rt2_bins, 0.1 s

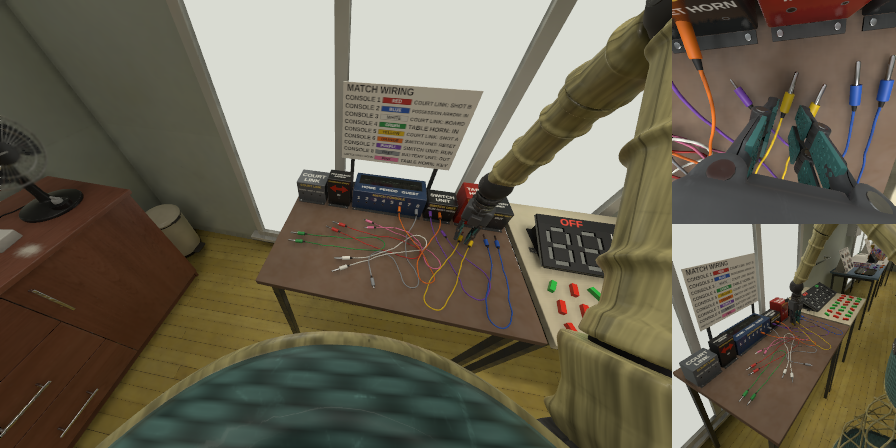R 690 -441 48, -1 0 -100, -53 -85 0, 25. Base. Camera 129 4 697, 67 4 -74, 6 -100 0

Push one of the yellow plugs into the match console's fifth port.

0 128 128 123 128 128 128 199 128 128 128
